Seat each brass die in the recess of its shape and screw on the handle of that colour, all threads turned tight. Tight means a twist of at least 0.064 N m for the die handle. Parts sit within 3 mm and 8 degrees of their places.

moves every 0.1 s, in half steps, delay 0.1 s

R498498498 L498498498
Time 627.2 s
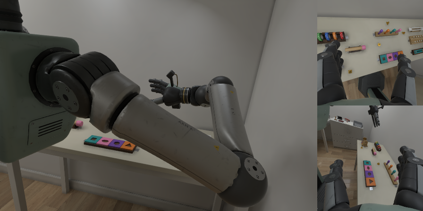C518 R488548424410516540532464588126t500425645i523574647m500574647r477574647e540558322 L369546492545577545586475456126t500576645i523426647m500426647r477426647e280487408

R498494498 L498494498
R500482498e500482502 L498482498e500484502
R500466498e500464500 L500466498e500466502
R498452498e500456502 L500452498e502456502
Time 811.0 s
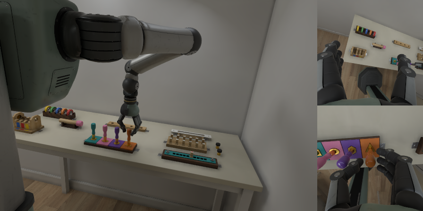C518 R468605458500600500600500493031t500475645i523523647m500524647r477523647e525494432 L316522478525577559596475493126t500576645i523426647m500426647r477426647e266464366

R502500496500388498500
R502500496500388498500
R502498500500390500500t500501500i500499500m500499500r500499500
R500498498500422500500t500505500i500495500m500495500r500495500e494480506
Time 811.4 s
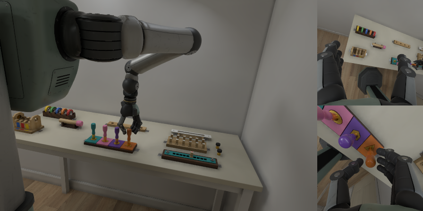C518 R468605458500600500573500569031t500475645i523523647m500524647r477523647e525494432 L316522478525577559596475493126t500576645i523426647m500426647r477426647e266464366

R500498498500462500500e483472513
Rt500505500i500495500m500495500r500495500e483472513
R502498498500498500500t500505500i500494500m500494500r500495500
Rt500505500m500494500r500495500
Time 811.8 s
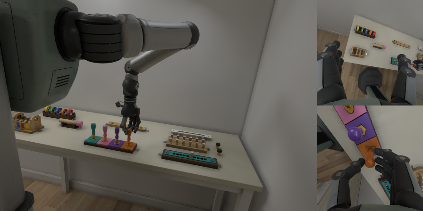C518 R468605458500600500551500586022t500480645i523518647m500519647r477518647e523489434 L316522478525577559596475493126t500576645i523426647m500426647r477426647e266464366

R502500498t500509497i500496498m500495498r500497499
Rt500518492i500493497m500490496r500493497
Rt500520490i500492496m500488495r500492496
Rt500515493i500495498r500495498
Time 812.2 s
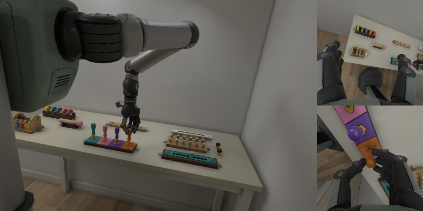C518 R468605458500600500551500586018t500485644i523511645m500520647r477512645e523488434 L316522478525577559596475493126t500576645i523426647m500426647r477426647e266464366

Rt500513495i500496499m500482494r500496499
R498498496500524500500t500510496i500499500r500499500e506516496
R498500494500570502500
R498500496500602502500t500509497m500483495
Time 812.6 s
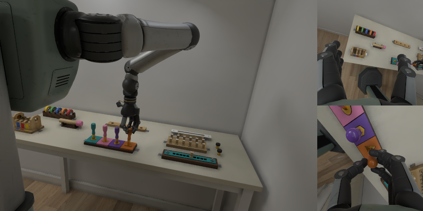C518 R468605458500600500562500578017t500487643i523507643m500522648r477507643e523489434 L316522478525577559596475493126t500576645i523426647m500426647r477426647e266464366

R498498498500612502500t500508497i500501501m500485496r500501501
R500498498500610502500t500508497
R500500500500614500500t500507497i500502501m500487496r500502501
R500500500500612500500t500506498
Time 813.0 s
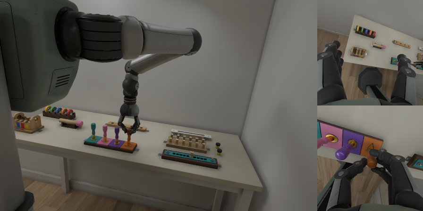C518 R468605458500600500600500507018t500486644i523508644m500521647r477508644e525494432 L316522478525577559596475493126t500576645i523426647m500426647r477426647e266464366

R500500500500612502500t500505498i500502501m500488497r500502501e502510498 Le500500504
R500500500502612502500
R502500500502614502500t500505498m500487496
R502500500500612502500
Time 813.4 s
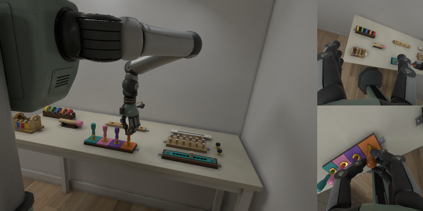C518 R468605459500600500572500431018t500485644i523509645m500521647r477510645e526497431 L316522478525577559596475493126t500576645i523426647m500426647r477426647e266464366

R502500500500612502500t500505498i500501500m500488496r500501500e502510500
R502500500500614500500
R502500498500614500500e500508500
R502500498500612502500t500507498m500488497e500502500
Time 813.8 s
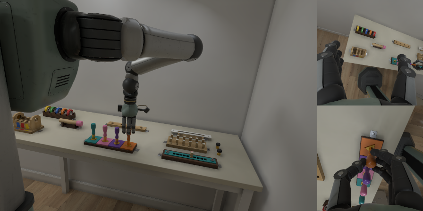C518 R468605459500600500497500400018t500484645i523510645m500520647r477511645e527499430 L316522478525577559597475493126t500576645i523426647m500426647r477426647e266464366

R502500498502612502500t500508497i500499500r500499500
R504500496502614500500t500509497m500487497
R504500496500610500500e502508498
R502500496500612502500
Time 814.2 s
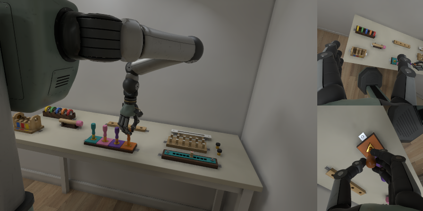C518 R468605459500600500424500436018t500484645i523509645m500519647r477510645e528501429 L316522478525577559596475493126t500576645i523426647m500426647r477426647e266464366

R502500498500612502500t500508497m500489497
R502500496500612500500t500507498e502508498
R502500496500612500500t500506498i500501500m500490497r500501500
R500500496500612500500
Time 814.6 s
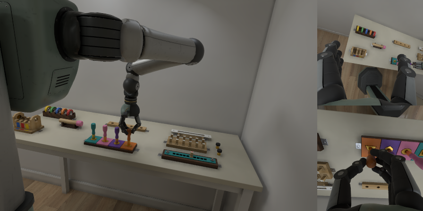C518 R469605458500600500401500514018t500484645i523509645m500519648r477510645e528503428 L316522478525577559596475493126t500576645i523426647m500426647r477426647e266464366

R500500496502610500500t500505498
R500500496502614500500e502506498
R500500496500614502500m500489496
R500500496500612502500t500506498
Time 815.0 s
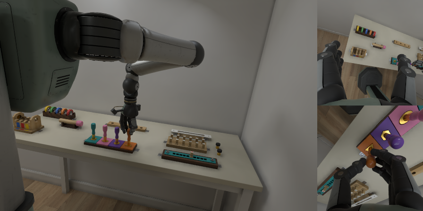C518 R469605458500600500443500582018t500483645i523510645m500519647r477511645e529505428 L316522478525577559596475493126t500576645i523426647m500426647r477426647e266464366

R500500496500612502500t500507498m500489496
R500500498500588500500t500504499m500494499e498506502
R500500498500544500500t500500499m500500501
Rt500499500i500501500m500501500r500501500
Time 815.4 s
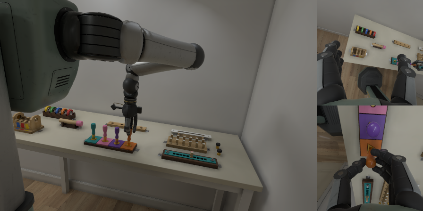C518 R468605458500600500510500600019t500483645i523510645m500520648r477511645e529507427 L316522478525577559597475493126t500576645i523426647m500426647r477426647e266464366

R502500500t500499500
R502498500500472500500t500499500i500502500m500500499r500502500
R502496500500428500500t500498500i500502500m500501500r500502500
R500496500500398500500t500494500i500506500m500505500r500506500e496490506
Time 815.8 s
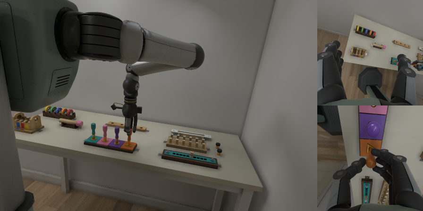C518 R468605458500600500497500600022t500481645i523511645m500521647r477512645e529507427 L316522478525577559596475493126t500576645i523426647m500426647r477426647e266464366

R500498498500390498500t500493500i500510501m500505499r500509501
R500498498500388498500t500495500i500509501m500503499r500509501e498488506
R500498500500390500500i500507501m500499499r500506501
R500498500500388500500
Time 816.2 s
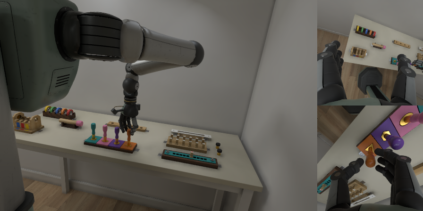C518 R468605458500600500425500566032t500476645i523520646m500525647r477520646e528505428 L316522478525577559596475493126t500576645i523426647m500426647r477426647e266464366

R500500498500386500500r500502501e496488506
R500498498500388500500
R500498500500388498500
R500500498500388498500e498486506
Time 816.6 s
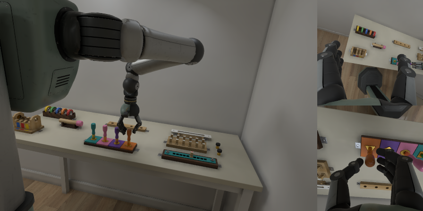C518 R468605458500600500401500489031t500475645i523522646m500524646r477523647e528503429 L316522478525577559596475493126t500576645i523426647m500426647r477426647e266464366

R500500498500388500500
R500498498500386500500
R500498498500386498500
R500500498500388498500e495488508
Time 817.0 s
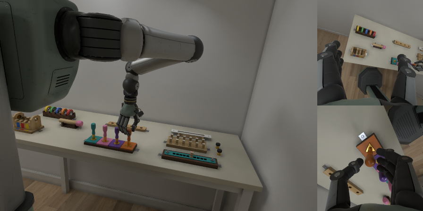C518 R468605458500600500443500418031t500475645i523523646m500524646r477523647e527500429 L316522478525577559596475493126t500576645i523426647m500426647r477426647e266464366

R500502498500390500500
R498502496500388500500
R498500496500390498500e491486509
R498500496500388498500
